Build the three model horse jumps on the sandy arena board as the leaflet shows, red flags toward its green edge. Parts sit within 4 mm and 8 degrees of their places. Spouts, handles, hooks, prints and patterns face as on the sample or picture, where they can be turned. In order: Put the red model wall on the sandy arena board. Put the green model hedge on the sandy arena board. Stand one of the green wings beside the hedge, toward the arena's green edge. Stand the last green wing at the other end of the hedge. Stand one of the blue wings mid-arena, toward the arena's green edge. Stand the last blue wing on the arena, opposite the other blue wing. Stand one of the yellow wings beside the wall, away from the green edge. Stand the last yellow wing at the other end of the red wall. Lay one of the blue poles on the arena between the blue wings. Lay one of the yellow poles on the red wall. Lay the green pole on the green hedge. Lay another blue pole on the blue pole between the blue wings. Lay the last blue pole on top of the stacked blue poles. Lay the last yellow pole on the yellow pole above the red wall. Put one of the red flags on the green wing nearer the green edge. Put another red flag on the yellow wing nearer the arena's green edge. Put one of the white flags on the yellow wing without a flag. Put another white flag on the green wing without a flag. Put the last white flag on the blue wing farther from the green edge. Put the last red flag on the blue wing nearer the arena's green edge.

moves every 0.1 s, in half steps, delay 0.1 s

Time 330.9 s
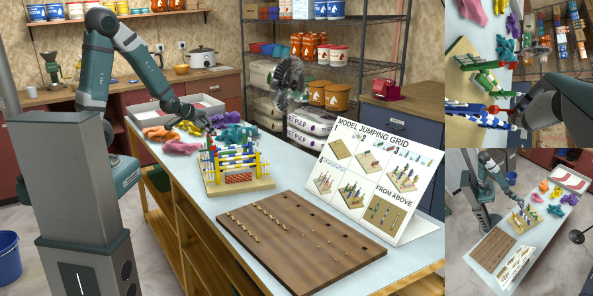C522 R482624595562579496521488597000t515542624i516554625m507544563e410511536

R500514500
R500514500
R500508500
hold
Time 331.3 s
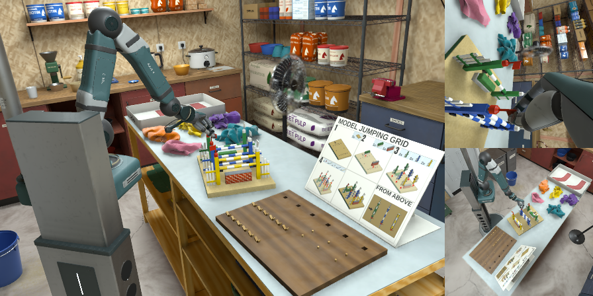C522 R482627595562579496521488597000t515542624i516554625m507544563e412511537

hold
hold
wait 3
R499500499
hold
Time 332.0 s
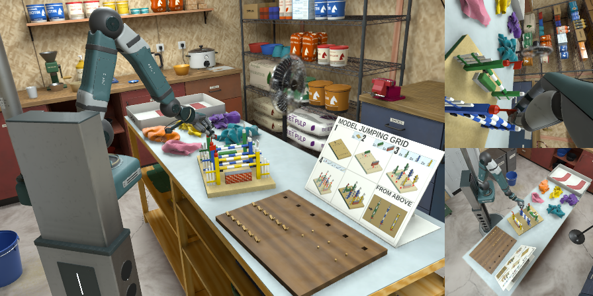C522 R482627595562579496521488597000t515542624i516554625m507544563e412512538

hold
hold
Rt501504499i501496499
Rt500499500i500499500
Rt500498500i500502500
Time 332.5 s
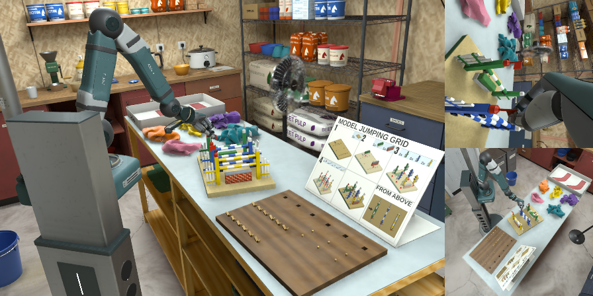C522 R482627595562579496521488597000t515542624i516555626m507544563e412512538

Rt500496500i499504500
Rt500491500i499509500m500500502
Rt500491500i499508500m500497504
Ri499504500m500499507
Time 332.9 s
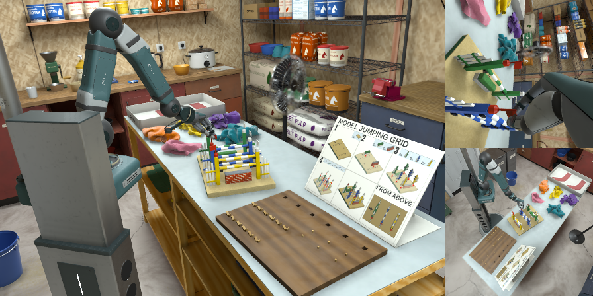C522 R482627595562579496521488597002t515536625i516560626m507544564e412512538

Rt500497500m500500504
Ri500499500m500500503
Rm500500502
R500490500501502501500t500496500i500503500
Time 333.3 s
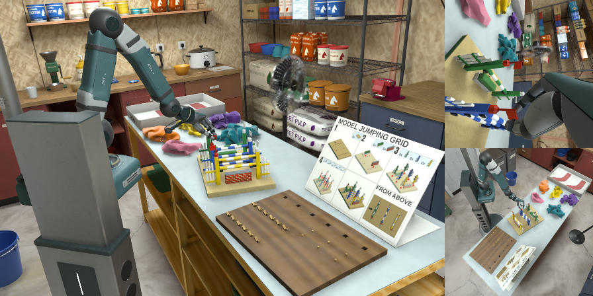C522 R482627595562579496521488597007t515531625i515563626m507543570e412512538

R500474500505506506500m499500502
R503470500514516515500m499500502
R503482500524528526500m500500502
R503494500533538535500m500501502
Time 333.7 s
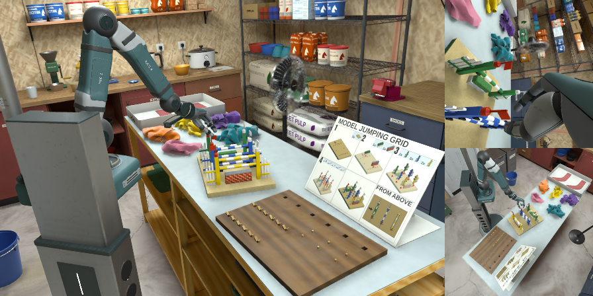C522 R482623595557582497527485595011t515528625i515565626m506542572e409510535

R504502499534542540500
R503506497533540535500
R501512499526532528500m500500501
R501524499516522518500m500500501
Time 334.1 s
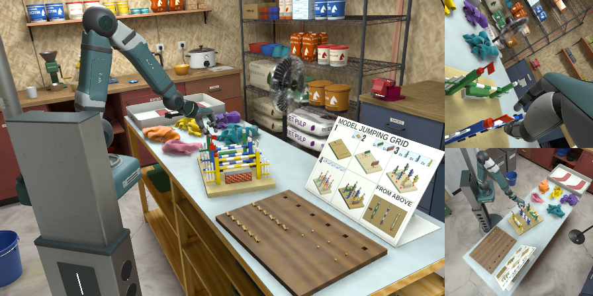C522 R481624595532595506560475576012t515527624i515566626m506543574e409510534

R501538499508510509500
R502536493501504501500
R502518485500504500500
R501504477
